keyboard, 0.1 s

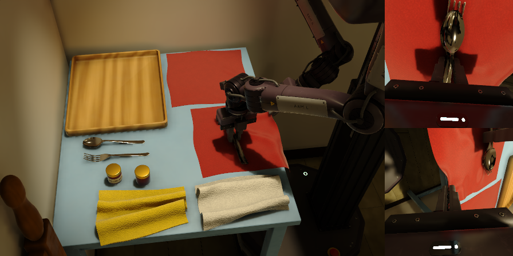R 262 1017 963, -64 77 -8, -76 -64 -9, 2. L 129 1023 859, 0 100 0, 96 0 30, 16. Base. Camera 1039, 0 75 66, 100 0 0

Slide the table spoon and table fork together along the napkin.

R> z2 L> x6
